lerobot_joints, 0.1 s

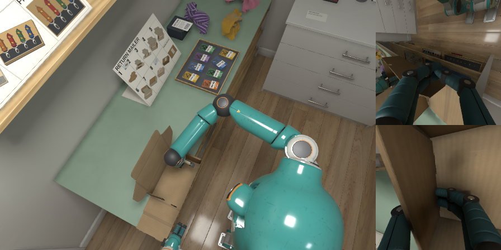R joints 91 37 -92 90 83 -87 -16, 462 -130 862, 3 -32 -95, 2 95 -32, 3, tips 0 -18 145, 12 2 140, -12 4 140. L joints 23 70 -30 124 96 -58 -50, 321 168 878, 3 -67 -74, 2 74 -67, 0, tips 0 1 143, 12 -2 146, -12 -3 145. Torso joints 485. Base. Camera 218 178 2032, 23 -37 -90, -90 -43 -5
{"right_j1.pos": 91.4, "right_j2.pos": 36.6, "right_j3.pos": -92.1, "right_j4.pos": 90.0, "right_j5.pos": 82.5, "right_j6.pos": -87.3, "right_j7.pos": -15.8, "right_grip.pos": 3, "right_thumb_x.pos": 0.0, "right_thumb_y.pos": -17.5, "right_thumb_z.pos": 145.0, "right_index_x.pos": 11.5, "right_index_y.pos": 2.4, "right_index_z.pos": 139.8, "right_middle_x.pos": -11.5, "right_middle_y.pos": 3.6, "right_middle_z.pos": 140.3, "left_j1.pos": 22.8, "left_j2.pos": 69.8, "left_j3.pos": -30.2, "left_j4.pos": 124.5, "left_j5.pos": 95.7, "left_j6.pos": -57.8, "left_j7.pos": -50.5, "left_grip.pos": 0, "left_thumb_x.pos": 0.0, "left_thumb_y.pos": 1.2, "left_thumb_z.pos": 143.5, "left_index_x.pos": 11.5, "left_index_y.pos": -2.1, "left_index_z.pos": 145.7, "left_middle_x.pos": -11.5, "left_middle_y.pos": -2.6, "left_middle_z.pos": 144.9, "t1.pos": 485.0, "forward.pos": 0.0, "left.pos": 0.0, "turn_left.pos": 0.0}

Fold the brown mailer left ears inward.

{"right_j1.pos": 90.8, "right_j2.pos": 36.0, "right_j3.pos": -92.7, "right_j4.pos": 89.3, "right_j5.pos": 82.1, "right_j6.pos": -86.7, "right_j7.pos": -16.0, "right_grip.pos": 0, "right_thumb_x.pos": 0.0, "right_thumb_y.pos": 6.5, "right_thumb_z.pos": 133.9, "right_index_x.pos": 11.5, "right_index_y.pos": 1.6, "right_index_z.pos": 140.9, "right_middle_x.pos": -11.5, "right_middle_y.pos": 0.2, "right_middle_z.pos": 140.3, "left_j1.pos": 30.3, "left_j2.pos": 64.8, "left_j3.pos": -32.3, "left_j4.pos": 116.6, "left_j5.pos": 96.2, "left_j6.pos": -61.7, "left_j7.pos": -51.3, "left_grip.pos": 0, "left_thumb_x.pos": 0.0, "left_thumb_y.pos": -13.9, "left_thumb_z.pos": 134.4, "left_index_x.pos": 11.5, "left_index_y.pos": 11.0, "left_index_z.pos": 138.7, "left_middle_x.pos": -11.5, "left_middle_y.pos": 7.7, "left_middle_z.pos": 139.7, "t1.pos": 484.0, "forward.pos": 0.0, "left.pos": -0.1, "turn_left.pos": 0.0}
